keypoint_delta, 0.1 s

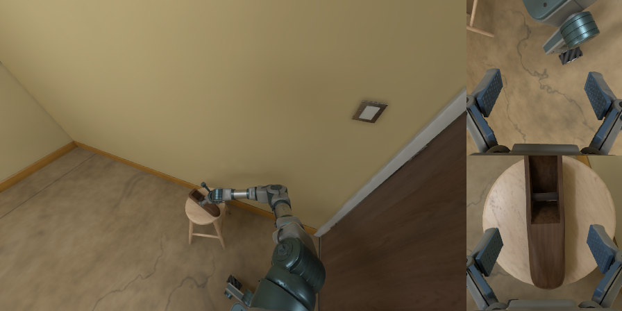R -183 939 540, -48 79 37, 61 1 79, 96. L -138 976 -275, 11 82 56, 34 50 -79, 94. Base. Head -55 45. Camera 1513, 0 70 71, 100 0 0

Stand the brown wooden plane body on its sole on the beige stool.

R515464489500500500500500500 L500500500 B500500500 E500500
